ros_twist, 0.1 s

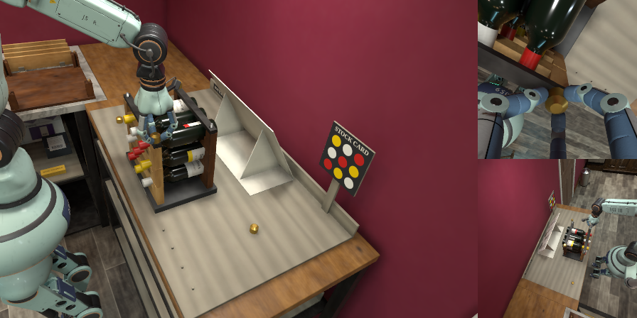R 354 -136 298, -1 1 -100, 1 -100 -1, 24, tips 0 -21 146, 17 7 146, -17 11 145. Base. Camera 121 -854 868, 44 62 -65, 86 -50 11

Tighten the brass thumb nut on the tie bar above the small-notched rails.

twist: {linear: {x: -0.003, y: -0.001, z: 0.016}, angular: {x: 0.00, y: 0.00, z: 0.00}}
gripper: {position: 0.040}
thumb: {thumb_x: 0.000, thumb_y: -0.083, thumb_z: 0.002}
index: {index_x: 0.081, index_y: 0.046, index_z: 0.004}
middle: {middle_x: -0.067, middle_y: 0.038, middle_z: 0.002}
cmd_vel: {linear: {x: 0.000, y: 0.000}, angular: {z: 0.00}}
